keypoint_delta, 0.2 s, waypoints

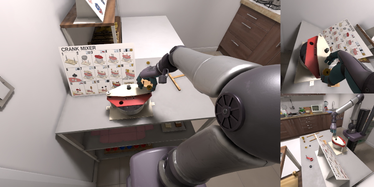R 34 471 413, 0 100 0, -92 0 40, 43, tips 14 16 125, 24 74 126, 6 74 125, -10 40 66, -21 39 60. Base. Camera 634, 0 78 62, 100 0 0

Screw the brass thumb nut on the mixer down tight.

R475500501495501502503500499t501502500i500500500m500500500r500501500l500500499 B500500500
